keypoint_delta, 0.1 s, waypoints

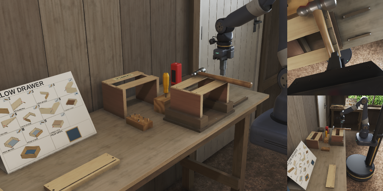R 360 508 1588, 0 100 0, 68 0 73, 0. Base. Camera 714, -1 36 93, 100 3 0

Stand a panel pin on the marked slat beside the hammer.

R500502500500500499499500499 B500500500
